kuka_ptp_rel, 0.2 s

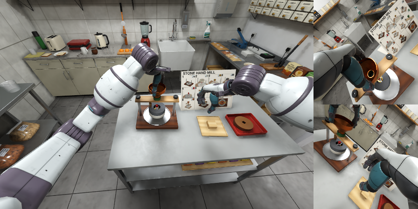R joints 66 69 -58 126 57 -68 40, 587 -261 242, -1 0 -100, 96 29 -1, 55, tips 21 20 153, 34 95 154, 9 96 155. L joints 61 20 -42 108 32 -98 33, 699 3 277, 0 3 -100, -96 29 0, 94, tips 22 -2 154, 34 -117 155, 9 -116 155. Torso joints 555. Base. Head 1 44. Camera 128 1 689, 72 1 -69, 1 -100 0

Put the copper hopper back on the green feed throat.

R: PTP_REL {A1 0.02, A2 0.01, A3 0.01, A4 0.12, A5 -0.05, A6 -0.07, A7 0.09}
R: GRIP(54.8)
L: PTP_REL {A1 -0.22, A2 0.13, A3 0.00, A4 0.17, A5 -0.08, A6 0.12, A7 0.02}
L: GRIP(79.2)
